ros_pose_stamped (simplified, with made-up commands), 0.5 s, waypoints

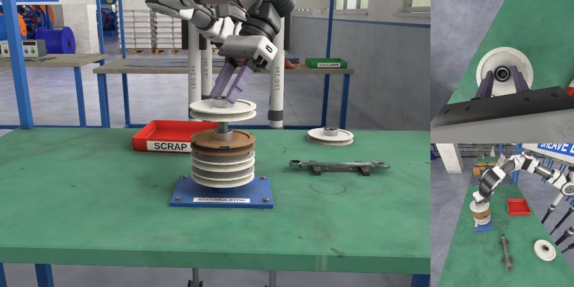R 869 47 208, 42 -42 -81, -72 -70 -1, 39. Base. Camera 1656 139 358, -94 -13 -30, -14 99 -1
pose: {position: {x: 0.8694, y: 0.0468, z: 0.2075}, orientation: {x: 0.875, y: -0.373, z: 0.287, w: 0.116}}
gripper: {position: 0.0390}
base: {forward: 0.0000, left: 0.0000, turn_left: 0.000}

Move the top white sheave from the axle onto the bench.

pose: {position: {x: 0.9205, y: 0.0359, z: 0.2564}, orientation: {x: 0.882, y: -0.353, z: 0.292, w: 0.111}}
gripper: {position: 0.0291}
